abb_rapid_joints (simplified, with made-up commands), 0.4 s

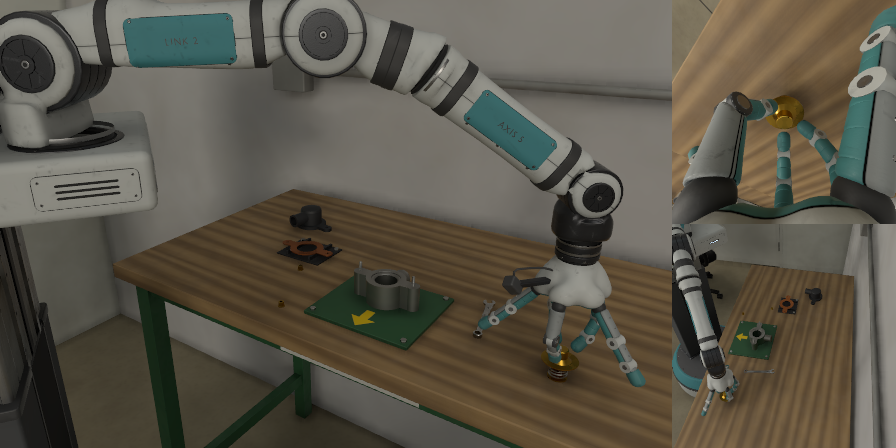R joints 22 79 47 0 54 -52, 718 -264 59, 0 0 -100, 87 50 0, 36, tips 0 -26 147, 112 -36 130, 15 21 147, -15 21 146, -112 -36 130. Torso joints 866. Base. Camera 159 -820 546, 31 88 -37, 94 -34 -1
MoveAbsJ [21.9,78.7,46.6,0.0,54.4,-51.9], v10, fine, tool0;
g_MoveTo 35.6;
Set_thumb [0.0,-26.0,146.6];
Set_index [111.6,-36.1,130.4];
Set_middle [15.5,20.7,146.6];
Set_ring [-15.2,20.6,146.1];
Set_little [-111.6,-36.1,130.4];
Set_torso [866.3];
Set_base [0.0,0.0,0.0];

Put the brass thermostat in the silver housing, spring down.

MoveAbsJ [22.0,79.4,46.2,0.3,53.9,-52.0], v20, fine, tool0;
Set_thumb [0.0,-25.6,146.6];
Set_index [113.3,-36.7,128.6];
Set_middle [15.1,19.9,146.2];
Set_ring [-14.6,19.9,146.2];
Set_little [-113.3,-36.7,128.6];
